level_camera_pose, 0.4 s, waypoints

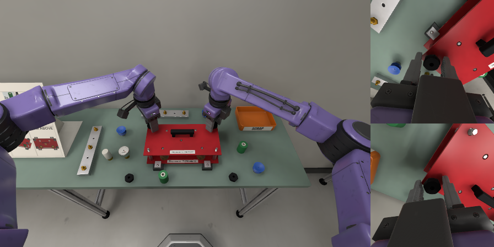R 111 526 411, 0 100 0, -71 0 -70, 41. L -131 524 410, 0 100 0, 57 0 -82, 41. Base. Head 0 52. Camera 638, 0 78 62, 100 0 0
R528631353500600500429500430041 L467631353500600500557500418041 B500500500 E500500

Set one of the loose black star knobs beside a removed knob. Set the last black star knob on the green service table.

R528631353500600500409500458041 L467631352500600500525500403041 E499500
